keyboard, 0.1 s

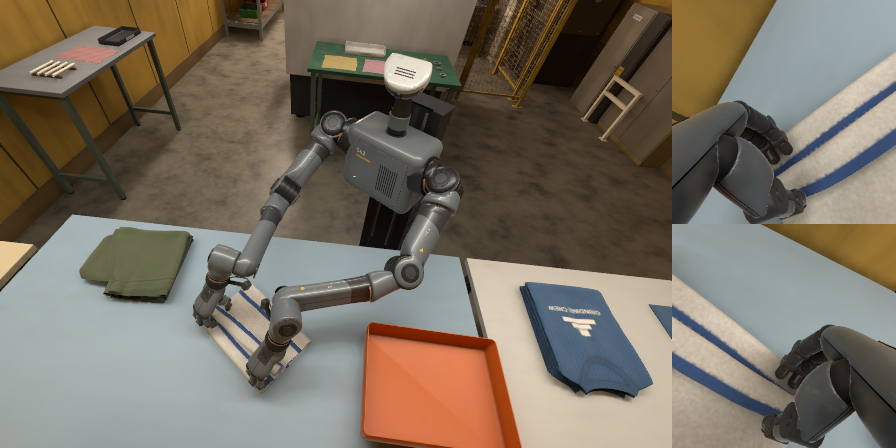R -291 920 429, 10 99 12, -64 16 -75, 40, tips 17 18 124, 26 75 125, 6 75 125, -15 75 121. L -123 920 284, 11 99 13, 64 -17 75, 40, tips 17 -19 124, 26 -75 124, 6 -75 125, -15 -75 121. Base. Camera 959, 6 74 67, 100 -8 0

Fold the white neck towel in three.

R> r1 k1 j1 x1 L> k1 j1 x1
